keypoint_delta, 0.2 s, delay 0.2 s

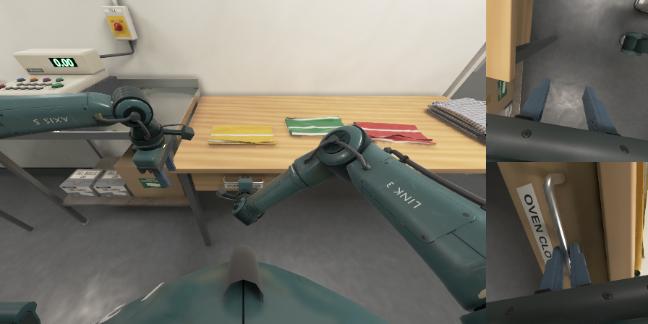R 8 532 445, 0 45 89, 0 -89 45, 10. L -211 350 323, -1 100 8, 0 8 -100, 45. Base. Head 0 43. Camera 1280, 0 68 73, 100 0 0

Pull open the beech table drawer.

R500495478498497501499514493 L500500500 B500500500
